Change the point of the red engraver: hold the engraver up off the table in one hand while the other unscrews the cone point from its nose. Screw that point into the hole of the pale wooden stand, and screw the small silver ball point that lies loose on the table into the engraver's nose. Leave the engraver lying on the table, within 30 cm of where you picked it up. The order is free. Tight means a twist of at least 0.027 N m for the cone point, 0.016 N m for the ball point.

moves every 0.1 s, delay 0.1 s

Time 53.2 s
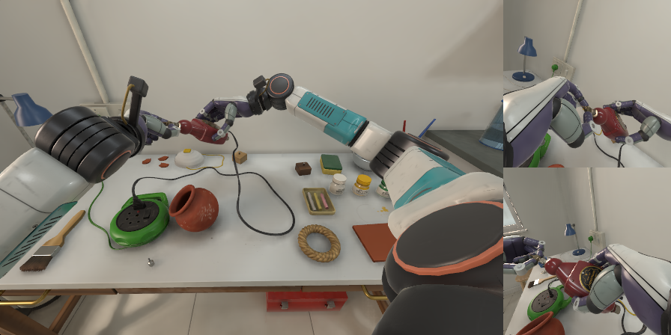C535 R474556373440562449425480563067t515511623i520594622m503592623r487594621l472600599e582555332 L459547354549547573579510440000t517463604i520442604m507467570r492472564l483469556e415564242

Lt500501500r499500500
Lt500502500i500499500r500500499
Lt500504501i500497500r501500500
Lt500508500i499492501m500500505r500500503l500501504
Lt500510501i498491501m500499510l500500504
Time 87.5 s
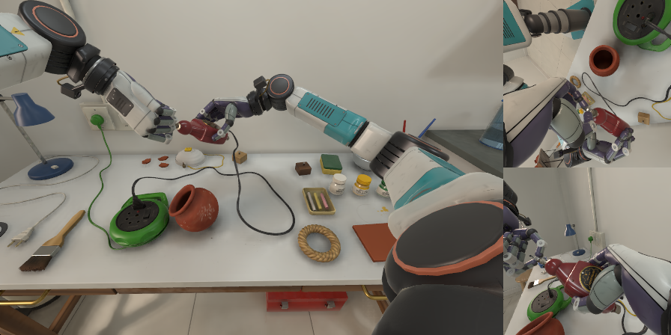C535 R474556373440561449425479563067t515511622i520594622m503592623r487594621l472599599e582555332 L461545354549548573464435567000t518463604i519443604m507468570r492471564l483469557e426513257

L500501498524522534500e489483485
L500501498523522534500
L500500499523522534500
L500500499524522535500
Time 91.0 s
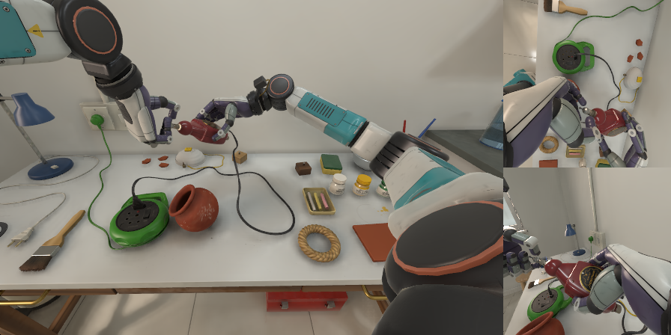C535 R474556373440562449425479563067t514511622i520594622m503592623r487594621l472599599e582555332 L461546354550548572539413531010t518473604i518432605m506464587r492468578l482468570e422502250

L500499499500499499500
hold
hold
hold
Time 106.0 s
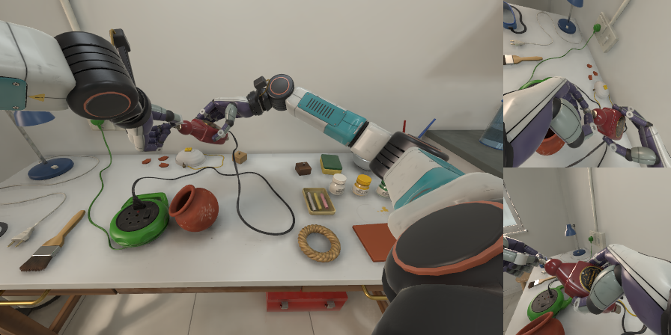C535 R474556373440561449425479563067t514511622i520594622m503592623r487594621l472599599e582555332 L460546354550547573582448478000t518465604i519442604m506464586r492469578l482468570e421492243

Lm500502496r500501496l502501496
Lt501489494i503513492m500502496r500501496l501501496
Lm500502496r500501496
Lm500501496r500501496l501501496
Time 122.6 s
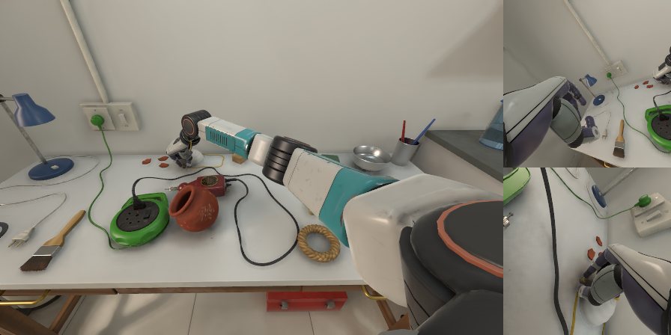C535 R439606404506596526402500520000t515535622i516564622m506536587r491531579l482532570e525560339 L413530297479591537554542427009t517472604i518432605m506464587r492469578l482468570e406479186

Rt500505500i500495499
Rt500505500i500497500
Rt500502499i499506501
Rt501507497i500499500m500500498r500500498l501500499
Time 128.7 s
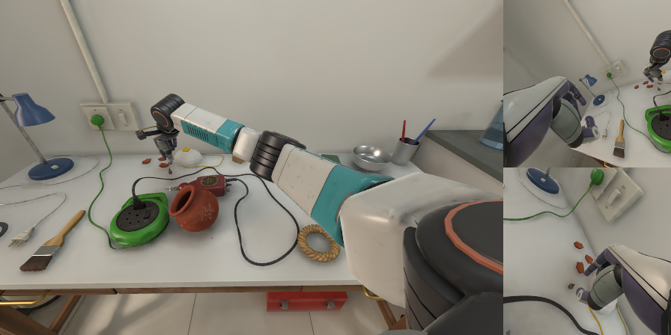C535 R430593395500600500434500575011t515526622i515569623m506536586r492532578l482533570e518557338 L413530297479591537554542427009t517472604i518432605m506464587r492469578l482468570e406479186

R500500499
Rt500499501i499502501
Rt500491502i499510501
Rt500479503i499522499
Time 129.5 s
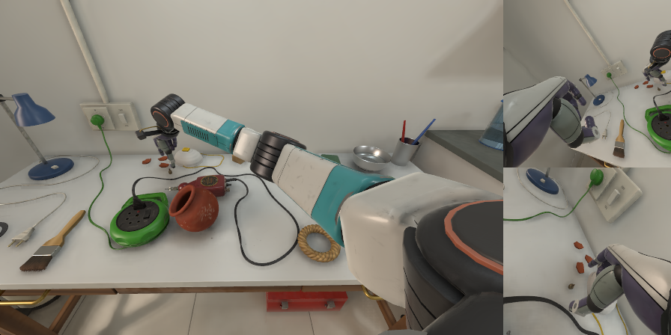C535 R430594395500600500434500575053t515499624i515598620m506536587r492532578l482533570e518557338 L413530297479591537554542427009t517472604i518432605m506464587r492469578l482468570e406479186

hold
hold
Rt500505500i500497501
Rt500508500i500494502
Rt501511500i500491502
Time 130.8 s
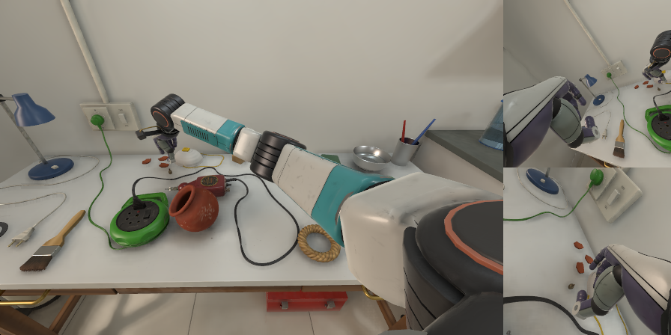C535 R430594395500600500434500575023t517519606i516578607m506536587r492532578l482533570e518557338 L413530297479591537554542427009t517472604i518432605m506464587r492469578l482468570e406479186

Rt500508498i501493497m500500499r500499498l501500499
Rt500500499i500498499m501500500r499500500l501500500
Rt500502499i500497499
Rt500504499i501493499m500500499r500500499
Rt501514495i503484493m500499496r500499496l501499497
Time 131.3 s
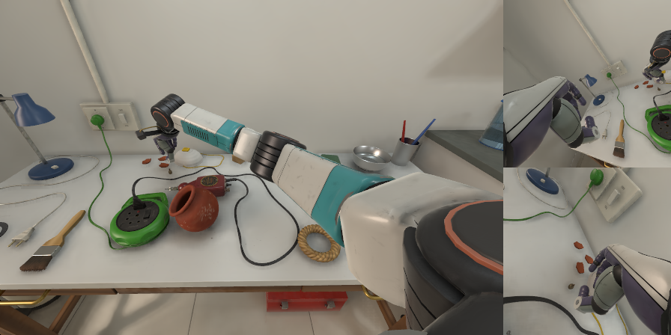C535 R430594395500600500434500575014t517524604i517571605m507536586r491531578l482532570e518557338 L413530297479591537554542427009t517472604i518432605m506464587r492469578l482468570e406479186

Rt501500500i500500501m500500501r500500499l500500501
Rt500497501i499505502
R501502500m500501503
R501506500
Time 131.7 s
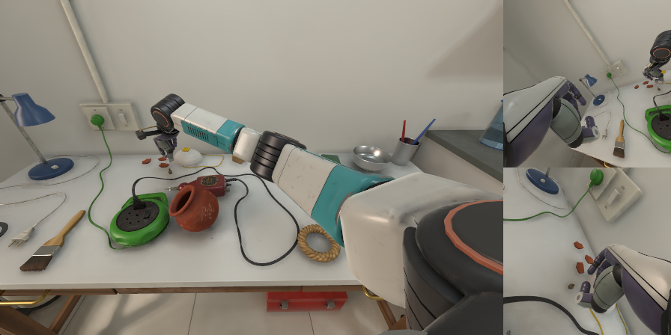C535 R430594395500600500434500575009t517528603i518567605m507536586r491531578l482532570e518557338 L413530297479591537554542427009t517472604i518432605m506464587r492469578l482468570e406479186

R500509500
R500509499
R500509499
R500509500e501501500
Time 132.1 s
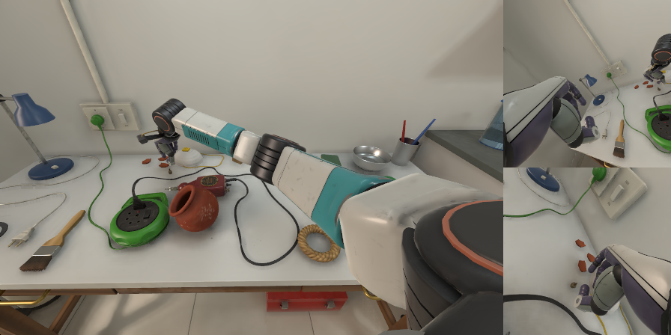C535 R430597395500600500434500575011t517526604i517569605m507536587r491532578l482532570e518558338 L413530297479591537554542427009t517472604i518432605m506464587r492469578l482468570e406479186

R500508500
hold
hold
hold
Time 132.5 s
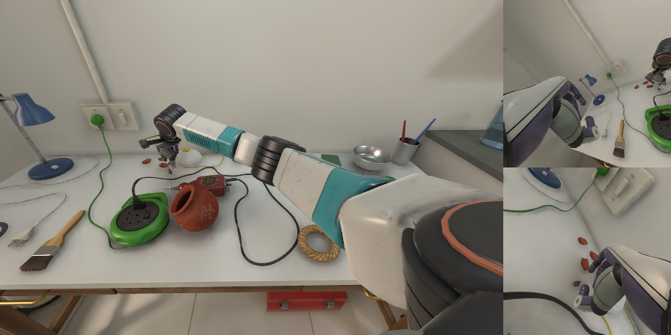C535 R430600395500600500434500575011t517526604i517569605m507536587r491532578l482532570e519559338 L413530297479591537554542427009t517472604i518432605m506464587r492469578l482468570e406479186

R501505500
R501512500
R501515499
R500514499
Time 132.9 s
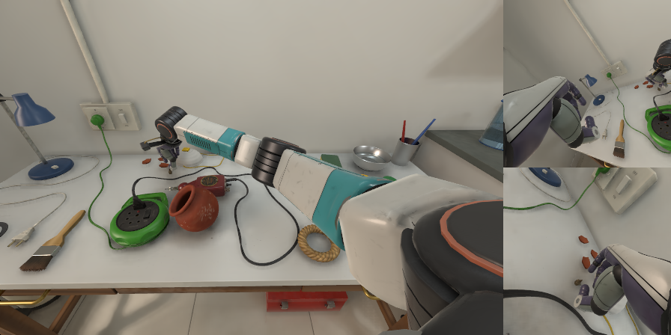C535 R430604395500600500434500575011t517526604i517569605m507536587r491532578l482532570e519561337 L413530297479591537554542427009t517472604i518432605m506464587r492469578l482468570e406479186

R500513500
R500513500
R501511500
R501507500500500500500
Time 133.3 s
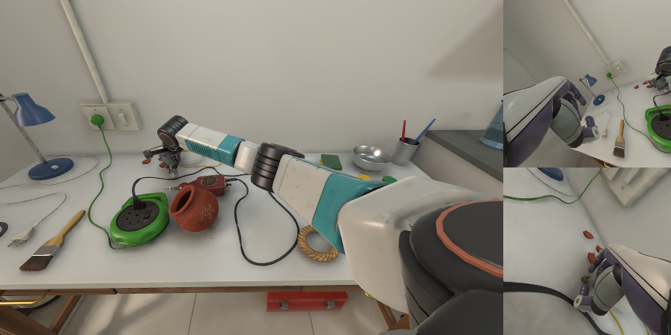C535 R430609395500600500434500575011t517526604i517569605m507536587r491532578l482532570e518562336 L413530297479591537554542427009t517472604i518432605m506464587r492469578l482468570e406479186

R500503500
hold
hold
R500501500
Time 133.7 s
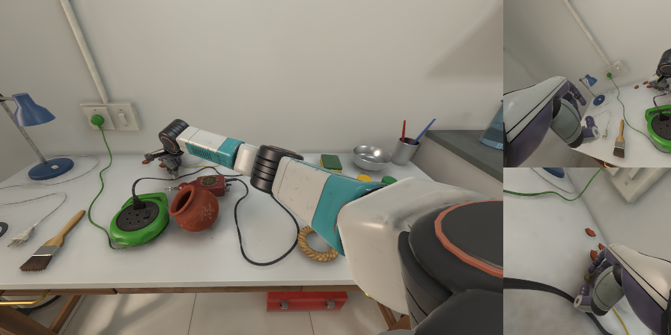C535 R430611395500600500434500575011t517526604i517569605m507536587r491532578l482532570e518563336 L413530297479591537554542427009t517472604i518432605m506464587r492469578l482468570e406479186

R500502500
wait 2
Rt500504500i500497500
Rt500505500i500496500
hold
Ri501496500
Ri501496500
Rt501503500i501495500
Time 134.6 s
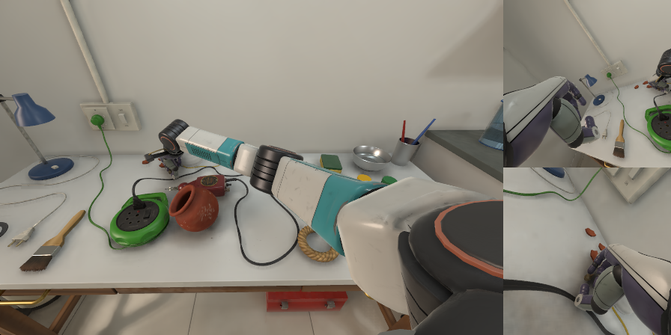C535 R430611395500600500434500575007t517529604i518565605m507536587r491532578l482532570e518563336 L413530297479591537554542427009t517472604i518432605m506464587r492469578l482468570e406479186

Rt500504499i500495499
Ri500495499
Rt500505500i500495499
Ri501495499
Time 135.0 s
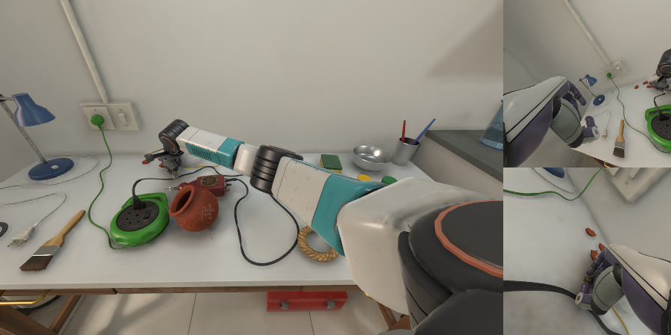C535 R430611395500600500434500575002t517531604i519559604m507536587r491532578l482532570e518563336 L413530297479591537554542427009t517472604i518432605m506464587r492469578l482468570e406479186

Rt501505500i501495499
Rt500502499i500498499
Rt501505497i501495497m500499498r500499498l501500499
Rt501508496i502493495m500498496r500499496l502499496
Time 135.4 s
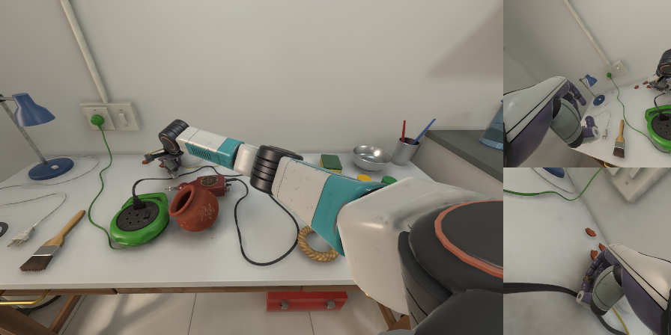C535 R430611395500600500434500575000t517533605i519556604m507536587r491532578l482532570e518563336 L413530297479591537554542427009t517472604i518432605m506464587r492469578l482468570e406479186

Rt501508496i502492495m500498496
Rm500498496r500499496l502499496
Rt501507496m500498496r500499496l502500496
Rm500498496r500499496l501499496
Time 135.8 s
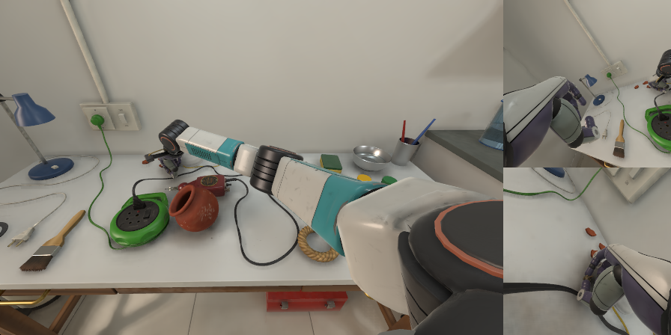C535 R430611395500600500434500575000t518535604i521556604m507534583r491531575l483531566e518563336 L413530297479591537554542427009t517472604i518432605m506464587r492469578l482468570e406479186

Ri500491494m500499496r500499496l501499496
R501496499t501507496m500499496r500499496l501499496
R500489499m500499496r500499496
R500477498m500499496r500499496
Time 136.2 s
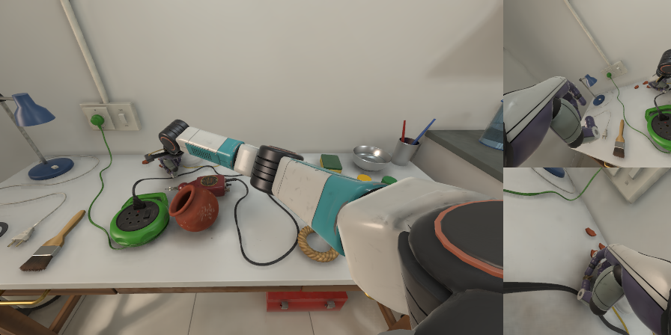C535 R430611395500600500434500575000t518536605i522556604m507533578r492529571l484530561e518563336 L413530297479591537554542427009t517472604i518432605m506464587r492469578l482468570e406479186

R500466497m500499496r500499496l500501499
R502459497
R504456497499502500500m500500497r500500496l500501499
R512459500499506499500e509482507
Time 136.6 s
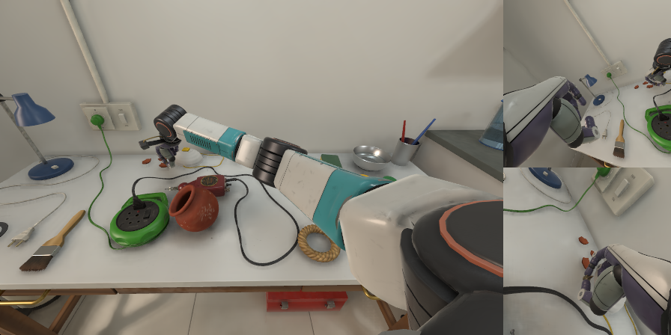C535 R430598394500600500434500575000t517536605i522556604m507531573r492528567l483530558e520559338 L413530297479591537554542427009t517472604i518432605m506464587r492469578l482468570e406479186

R525468506499511499500e517485508
R535479510499515499500m500501498r500500497
R539489512499517499500
R540496513499518499500
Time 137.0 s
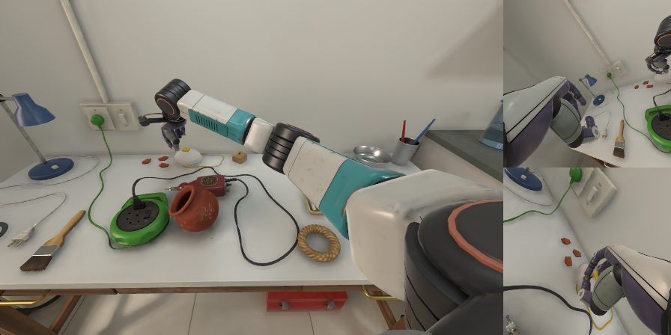C535 R440584396501600499446501584000t517536605i522556604m507532571r492528565l483531557e526553341 L413530297479591537554542427009t517472604i518432605m506464587r492469578l482468570e406479186

R540497513499518499500
R540497514499518499500
R540497514498518499500
R540497513499518498500
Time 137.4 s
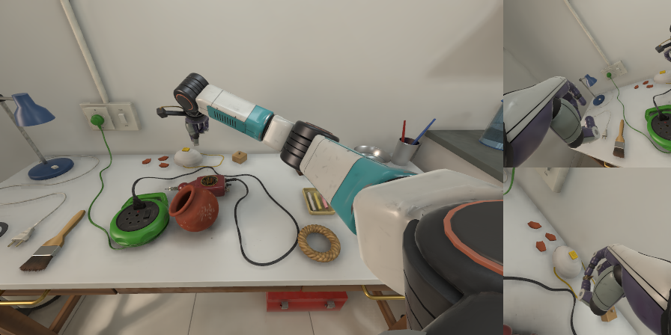C535 R457582402501600498471503596000t517536605i522556604m507532570r492528565l483531557e536553343 L413530297479591537554542427009t517472604i518432605m506464587r492469578l482468570e406479186

R540497513499518498500e517494502
R540497513499518499500
R540496514499519499500
R539500514499518499500
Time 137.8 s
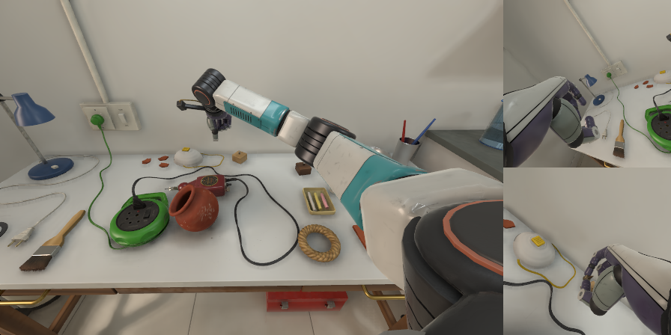C535 R475581408502600495499505600000t517536605i522556604m507532570r492528565l483531557e544551343 L413530297479591537554542427009t517472604i518432605m506464587r492469578l482468570e406479186

R538505514499517499500
R530514513499513499500
R518525511499508499500
R508527508500504499500
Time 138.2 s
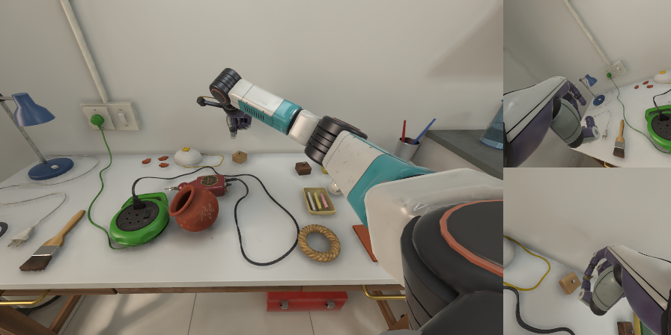C535 R491584414501600493524506597000t517536605i522556604m507532570r492528565l483531557e549551343 L413529297479591537554542427009t517472604i518432605m506464587r492469578l482468570e406479186

R502521505
R500513502
hold
hold
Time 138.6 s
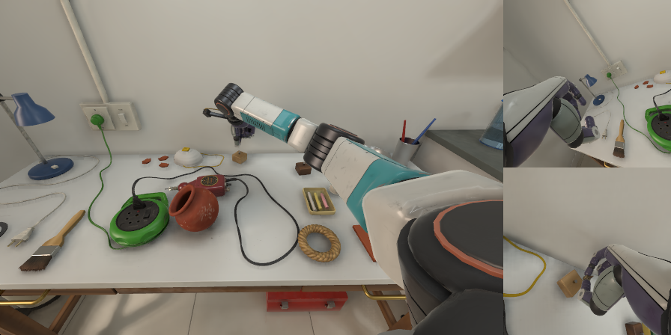C535 R493593417502600493527506596000t517536605i522556604m507532570r492528565l483531557e548554342 L413529297479591537554542427009t517472604i518432605m506464587r492469578l482468570e406479186

hold
R500503500500500499500
R499506501500500498500t501506496i499492495r500501498
R499507501500500498500
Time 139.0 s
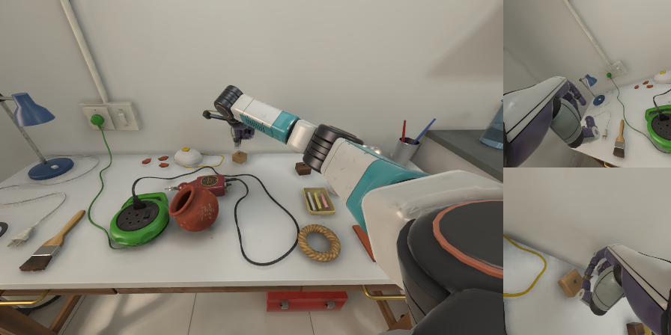C535 R493595417503600493527506596000t517536605i522556604m507532570r492528565l483531557e548555342 L413529297479591537554542427009t517472604i518432605m506464587r492469578l482468570e406479186

R499506501500500498500t501505496
R500504500
hold
hold
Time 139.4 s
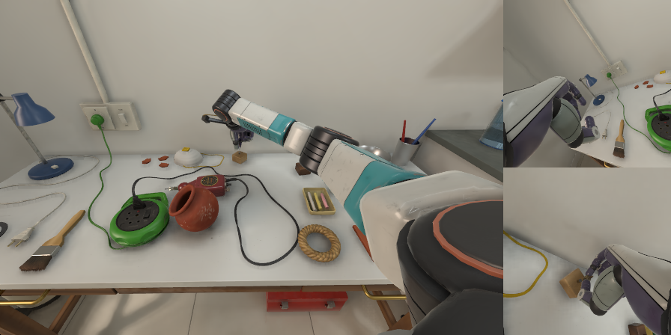C535 R492597417505600493527505596000t517536605i520557604m507532570r492529564l483531557e546556342 L413530297479591537554542427009t517472604i518432605m506464587r492469578l482468570e406479186

hold
R500503500500500503500
R500507500500500505500
R501508500499500504500
R501507500499500503500
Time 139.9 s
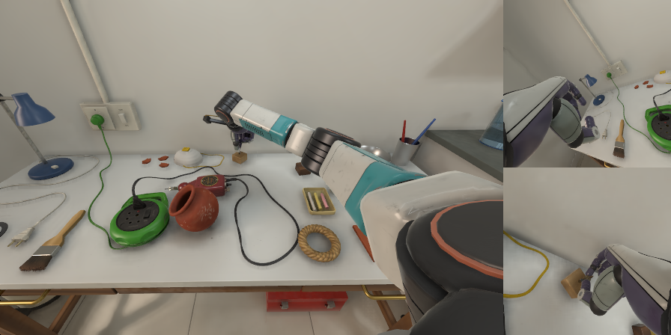C535 R492599418501600493527506596000t517536605i520557604m507532570r492529564l483531557e547556342 L413529297479591537554542427009t517472604i518432605m506464587r492469578l482468570e406479186

R500505500500500502500e503499500
R500504500t500504497
hold
hold
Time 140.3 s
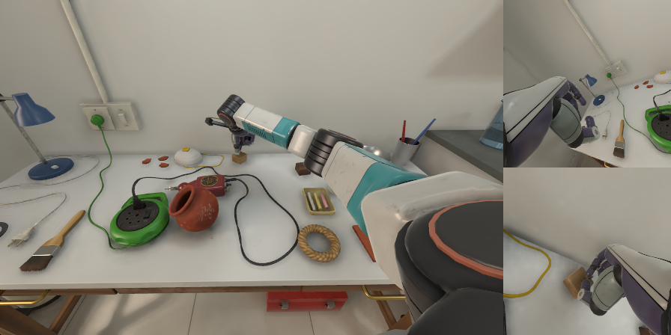C535 R492601418498600492527508596000t517536605i520556604m507532570r492529564l483531557e548557342 L413530297479591537554542427009t517472604i518432605m506464587r492469578l482468570e406479186

hold
hold
R501497499
R501493498
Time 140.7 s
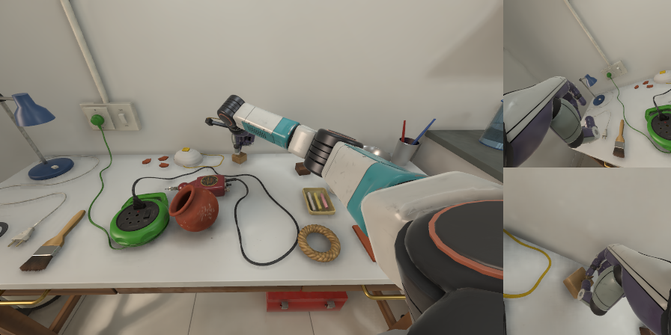C535 R492601418498600492527508596000t517536605i520556604m507532570r492529564l483531557e548557342 L413530297479591537554542427009t517472604i518432605m506464587r492469578l482468570e406479186

R500491498
R500491498
R500494499499500499500
Rt499505496
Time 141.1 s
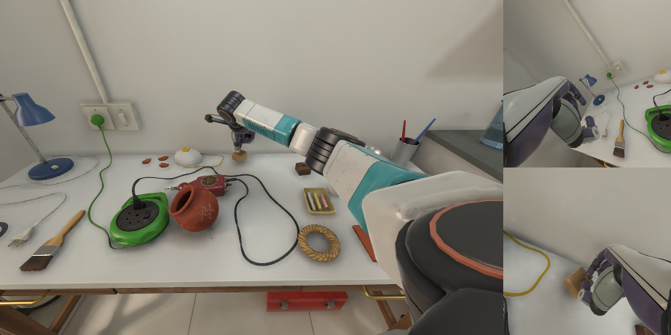C535 R492598417499600492527508596000t517536605i520557604m507532570r492529564l483531557e549556342 L413530297479591537554542427009t517472604i518432605m506464587r492469578l482468570e406479186

hold
R500499499
hold
hold
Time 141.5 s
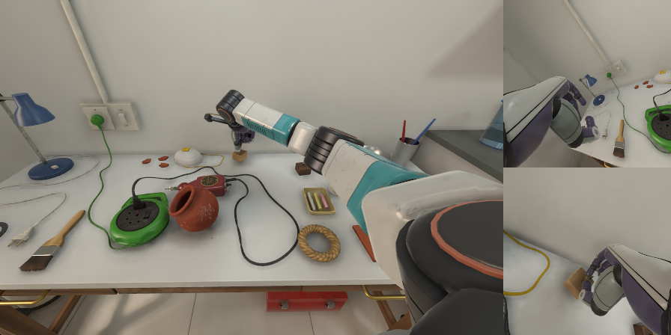C535 R492598417499600491527508596000t516536605i520556604m507532570r492529564l483531557e548556342 L413530297479591537554542427009t517472604i518432605m506464587r492469578l482468570e406479186

hold
Li500500501
Lt501504504i499495506m500497505r500500501
Lt501513513i499484514m498484522r498495517l500499507
Lt499526517i499473513m498464533r496475537l497488524
Lt500530514i503471507m498446530r496442541l491458534
